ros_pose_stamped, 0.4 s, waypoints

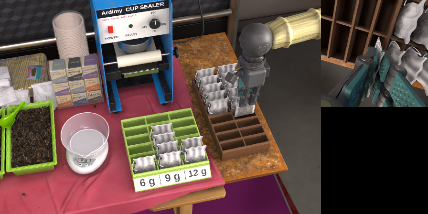R 552 -408 109, 1 0 -100, 68 -73 0, 6. Base. Camera 235 640 1274, 34 -58 -74, -87 -48 -2
pose: {position: {x: 0.5517, y: -0.4078, z: 0.1091}, orientation: {x: 0.931, y: 0.366, z: 0.003, w: 0.001}}
gripper: {position: 0.0058}
base: {forward: 0.0000, left: 0.0000, turn_left: 0.000}

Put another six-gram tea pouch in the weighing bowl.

pose: {position: {x: 0.5588, y: -0.4019, z: 0.1714}, orientation: {x: 0.931, y: 0.366, z: 0.001, w: 0.001}}
gripper: {position: 0.0061}
